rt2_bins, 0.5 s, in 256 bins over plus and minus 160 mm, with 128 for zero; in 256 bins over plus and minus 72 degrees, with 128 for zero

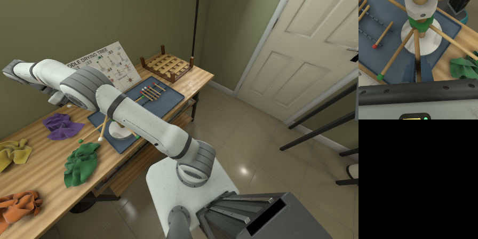R 553 345 205, -25 -45 -86, -88 48 0, 9. Base. Camera -14 117 673, 48 -26 -84, -47 -88 0

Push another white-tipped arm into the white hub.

0 111 126 131 127 129 136 240 128 128 128
